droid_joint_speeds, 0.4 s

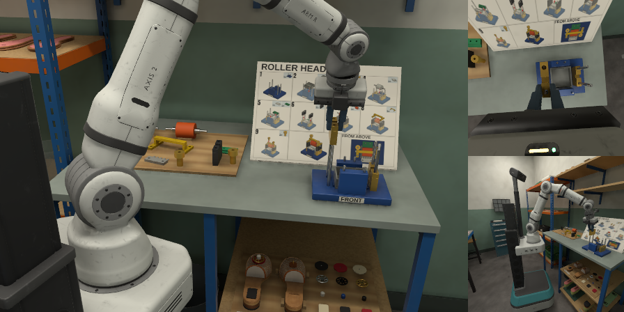R joints 36 21 99 21 50 -65, 550 -285 187, 33 9 -94, 28 -96 0, 16. Torso joints 417. Base. Camera -446 -480 547, 83 38 -41, 42 -91 1

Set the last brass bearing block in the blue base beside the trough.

[0.00, 0.10, 0.13, 0.08, -0.21, -0.12, 0.98, 0.000, 0.000, 0.000, 0.000]
